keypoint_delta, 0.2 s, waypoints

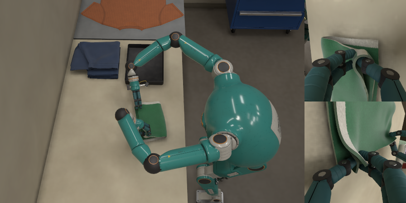R -82 1616 1126, 17 65 -75, 12 -76 -63, 1, tips 0 -5 146, 12 12 148, -12 13 148. L -32 1606 936, 50 86 6, -86 51 -11, 0, tips 0 9 147, 12 -7 147, -12 -7 148. Base. Camera 1651, 0 81 58, 100 0 0

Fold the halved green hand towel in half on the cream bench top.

R500498498500497497499503502t500509494i500490495m500489495 L500500500t500487494i500509496m500511495
